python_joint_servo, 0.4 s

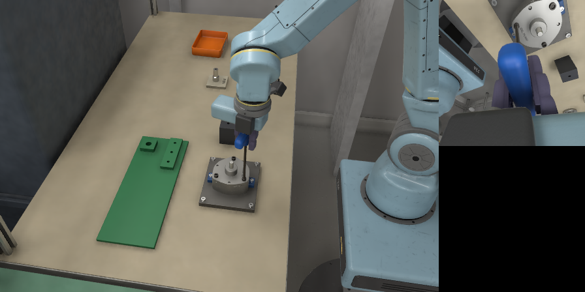R joints 21 10 36 126 -22 54 -68, 406 71 162, 0 0 -100, 96 -28 0, 17. Torso joints 506. Camera 364 688 727, 12 -72 -68, -99 -17 0
arm.servo_j([0.364, 0.170, 0.626, 2.206, -0.380, 0.934, -1.187])
arm.gripper.move(0.017)
torso.move(0.506)

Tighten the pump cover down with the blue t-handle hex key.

arm.servo_j([0.349, 0.175, 0.611, 2.208, -0.380, 0.922, -1.111])
arm.gripper.move(0.000)
